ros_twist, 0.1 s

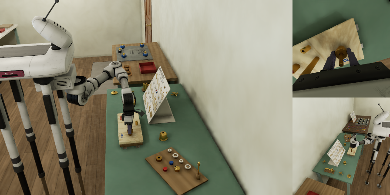R 536 -91 79, 0 0 -100, -19 -98 0, 36. Base. Camera 474 -1448 1027, 11 88 -47, 99 -14 -3

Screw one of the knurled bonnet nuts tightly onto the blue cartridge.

twist: {linear: {x: 0.000, y: 0.000, z: 0.000}, angular: {x: 0.02, y: 0.03, z: -1.04}}
gripper: {position: 0.023}
cmd_vel: {linear: {x: 0.000, y: 0.000}, angular: {z: 0.00}}
